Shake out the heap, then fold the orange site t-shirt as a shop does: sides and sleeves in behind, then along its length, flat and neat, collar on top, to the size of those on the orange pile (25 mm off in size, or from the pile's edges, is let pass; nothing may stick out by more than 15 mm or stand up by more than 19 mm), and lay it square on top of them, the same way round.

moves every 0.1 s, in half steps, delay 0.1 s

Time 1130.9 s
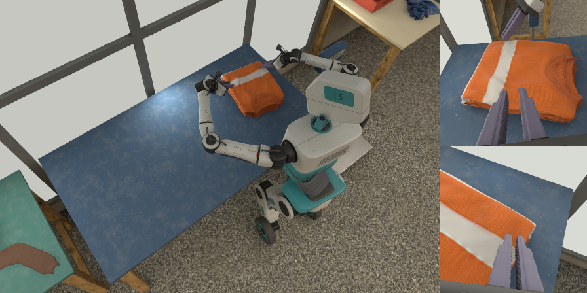C561 R580901625446574540560500580007e687853571 L527876565557560556570500429017e502851455

hold
hold
R500504500
R498510499
R498512499
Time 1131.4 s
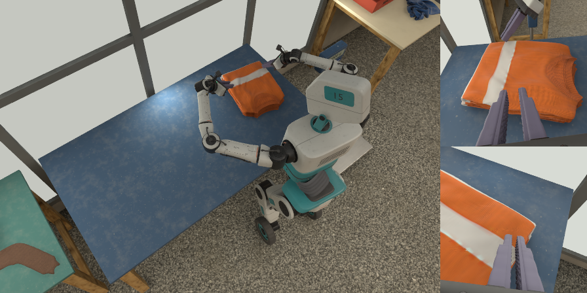C561 R580901625446574540559500580007e687853571 L527876565557560556570500429017e502851455

R498512499
R500510500
R500510500
R498512499
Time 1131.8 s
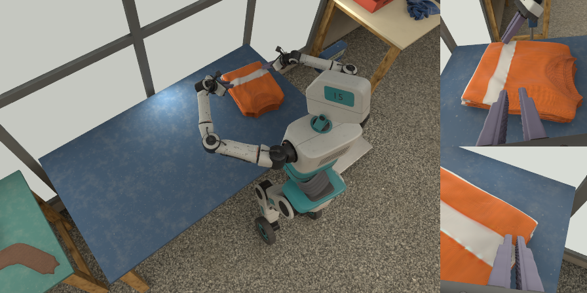C561 R580904625446574540559500580007e686854571 L527876565557560556570500429017e502851455

R498512499
R498512499
R498512499
R498512499
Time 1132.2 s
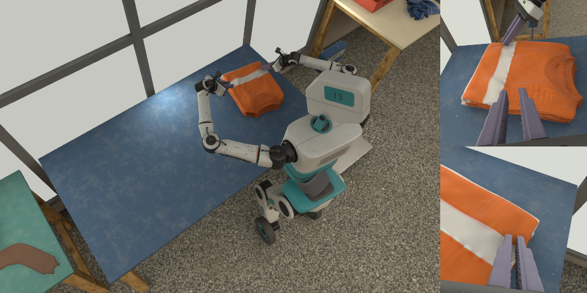C561 R580906625446574540559500580007e686856571 L527876565557560556570500429017e502851455

R500512500
R500512500
R498512499
hold
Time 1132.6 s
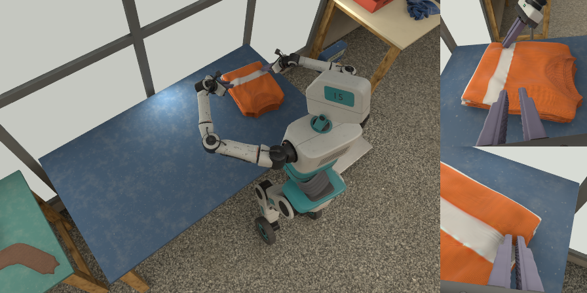C561 R580909625446574540560500580007e686857571 L527876565557560556570500429017e502851455

R500506500
hold
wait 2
R500500500
R500494500
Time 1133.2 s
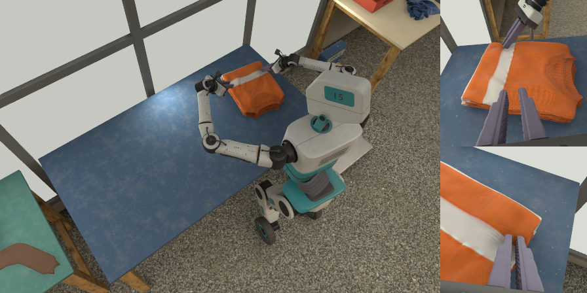C561 R580909625446574540560500580007e686856571 L527876565557560556570500429017e502851455

R501488498e499486502
R499484497
R501482498
R501482498
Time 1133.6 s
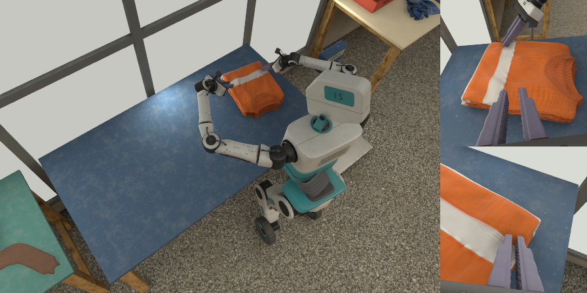C561 R580906625446574540559500580007e686854571 L527876565557560556570500429017e502850455

R501482498
R501482498
R503484495
R505486491
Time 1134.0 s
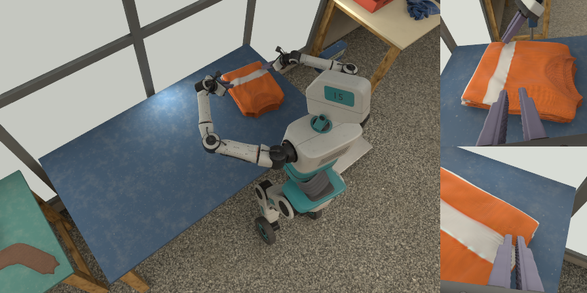C561 R580902624446574540559500580007e687853571 L527876565557560556570500429017e502850455

R510488483
R514488476
R517488466
R521488459
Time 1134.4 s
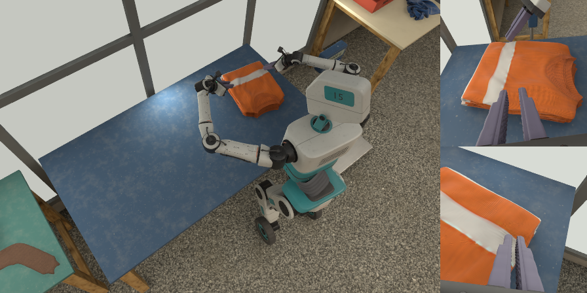C561 R583899619446574540560500580007e691851571 L527876565557560556570500429017e502850455

R523492455
R522494457
R521498459
R519500462
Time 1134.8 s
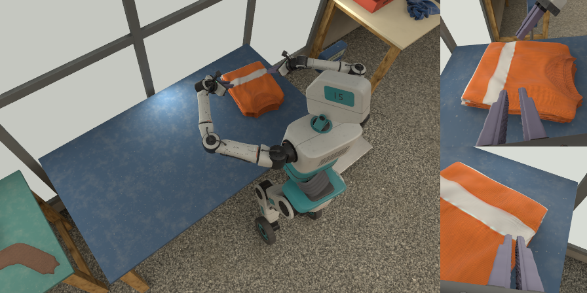C561 R588898609446574540560500580007e698851570 L527876565557560556570500429017e502850455

R518502464
R517502466
R516504468e521494496
R515506469
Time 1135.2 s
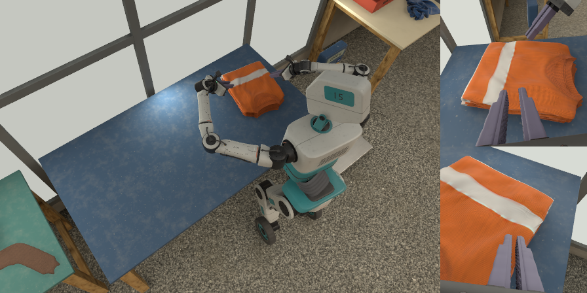C561 R591898601446574540560500580007e703851569 L527876565557560556570500429017e502850455

R514506471
R514508471
R512508475
R511508476
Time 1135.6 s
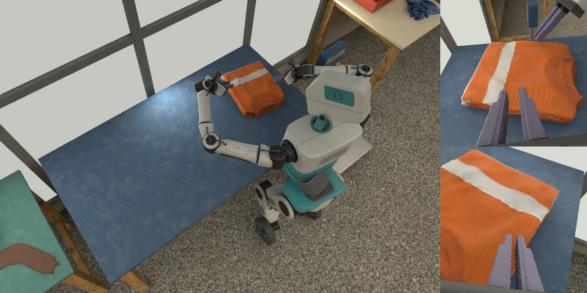C561 R594900595446574540560500580007e706851568 L527876565557560556570500429017e502850455

R510508478
R509506484
R505504491
hold
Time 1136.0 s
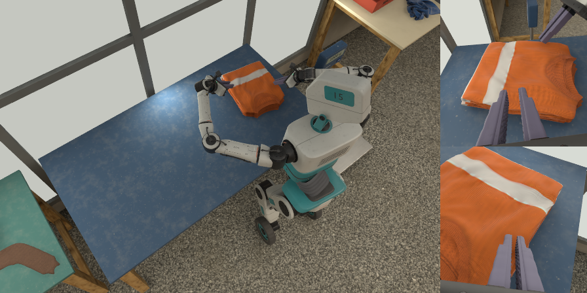C561 R596901592446574540560500580007e708852567 L527876565557560556570500429017e502850455

hold
hold
R498504499
R498508499
R498512499
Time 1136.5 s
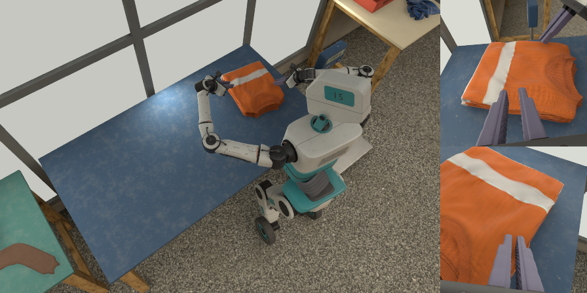C561 R596902591446574540559500580007e707852567 L527876565557560556570500429017e502850455

R500510500
R500510500
R498510499
R498510499
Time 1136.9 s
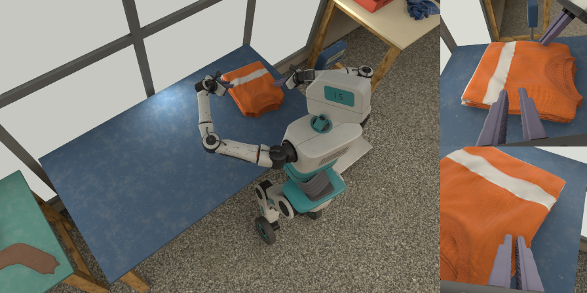C561 R596904591446574540560500580007e707853567 L527876565557560556570500429017e502850455

R500510500
R501510498
R499510497
R498510499
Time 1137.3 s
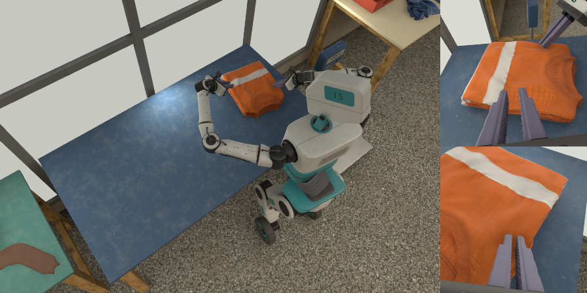C561 R596906591446574540559500580007e707854567 L527876565557560556570500429017e502850455

R498510499
R500510500
R500512500500498500500
R500512500
